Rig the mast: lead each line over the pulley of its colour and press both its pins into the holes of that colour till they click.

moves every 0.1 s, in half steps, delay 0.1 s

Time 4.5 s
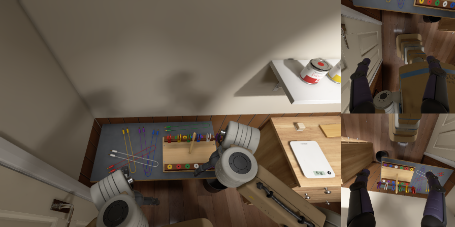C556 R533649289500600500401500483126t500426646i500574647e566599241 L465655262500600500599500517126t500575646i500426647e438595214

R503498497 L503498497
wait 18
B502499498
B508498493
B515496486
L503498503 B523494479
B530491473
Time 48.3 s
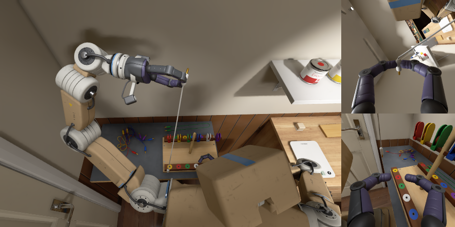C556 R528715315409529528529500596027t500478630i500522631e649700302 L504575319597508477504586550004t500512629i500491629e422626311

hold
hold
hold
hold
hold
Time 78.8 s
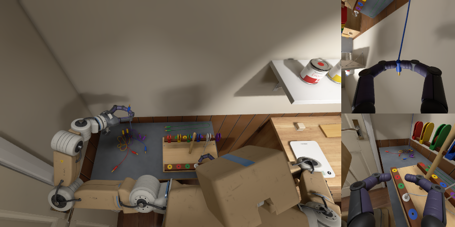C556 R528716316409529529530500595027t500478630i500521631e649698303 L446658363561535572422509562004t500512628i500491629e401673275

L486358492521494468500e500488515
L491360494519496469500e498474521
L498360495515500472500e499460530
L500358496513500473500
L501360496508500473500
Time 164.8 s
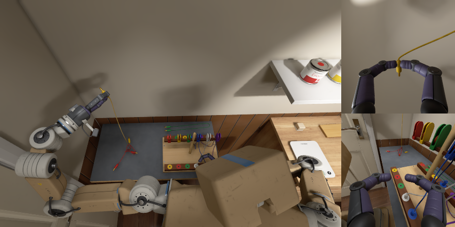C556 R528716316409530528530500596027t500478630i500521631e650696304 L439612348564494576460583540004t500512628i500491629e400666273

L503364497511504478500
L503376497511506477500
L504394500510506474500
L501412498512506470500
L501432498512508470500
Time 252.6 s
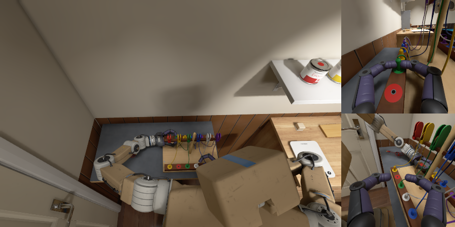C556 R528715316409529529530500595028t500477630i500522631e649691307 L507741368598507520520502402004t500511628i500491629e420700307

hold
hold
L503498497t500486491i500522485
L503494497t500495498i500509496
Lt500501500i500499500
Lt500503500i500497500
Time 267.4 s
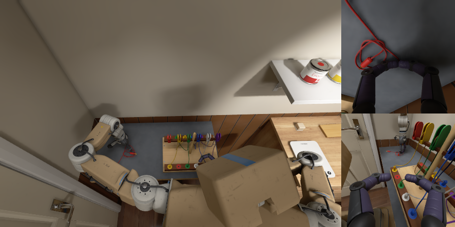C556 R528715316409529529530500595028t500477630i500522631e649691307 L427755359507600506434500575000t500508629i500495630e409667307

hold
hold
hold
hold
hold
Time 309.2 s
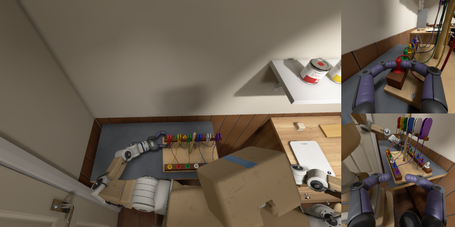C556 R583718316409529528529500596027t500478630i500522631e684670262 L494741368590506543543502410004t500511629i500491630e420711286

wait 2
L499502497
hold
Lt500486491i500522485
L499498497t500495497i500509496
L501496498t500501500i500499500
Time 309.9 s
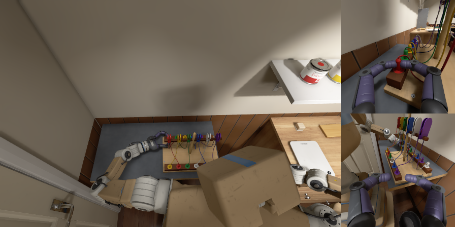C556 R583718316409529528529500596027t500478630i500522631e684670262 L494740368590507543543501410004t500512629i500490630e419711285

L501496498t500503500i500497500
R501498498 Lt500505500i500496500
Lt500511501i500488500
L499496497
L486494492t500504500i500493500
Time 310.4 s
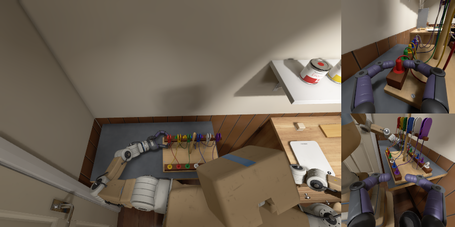C556 R583718316409529528529500596027t500478630i500522631e684670262 L494740368590507543543501410028t500523630i500479630e419710285

L471488486i500498500
L457476483
L451464487
L452448501
L463438513
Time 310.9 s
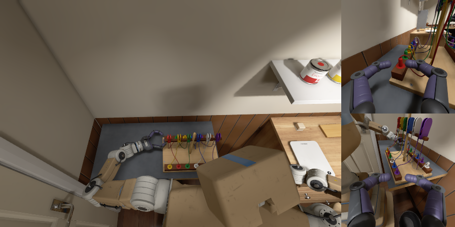C556 R583718316409529528529500596027t500478630i500522631e684670262 L484734366590508543543501410028t500522630i500478630e413704282

L471436519
L478442517e486472509
L484454513e489476506
L490468509
L495484502
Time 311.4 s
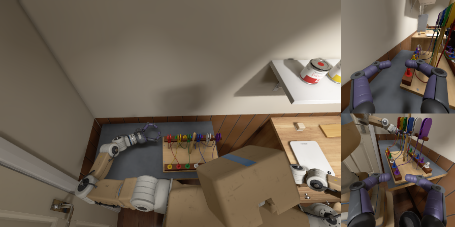C556 R583718316409529528529500596027t500478630i500522631e684670262 L478721370590507543543501410028t500522630i500478630e410697283

hold
L501496498
hold
hold
hold
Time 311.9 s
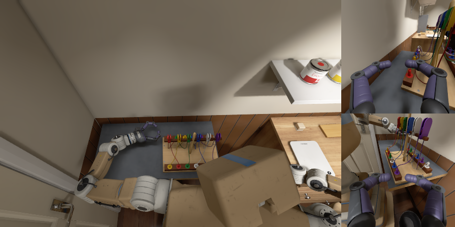C556 R583718316409530528529500596027t500478630i500522631e684670262 L478720371590507543543501410028t500522630i500478630e410697283

hold
hold
hold
hold
hold
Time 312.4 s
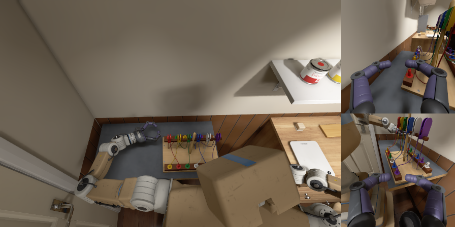C556 R583718316409530528529500596027t500478630i500522631e684670262 L478720371590507543543501410028t500522630i500478630e410697283

done
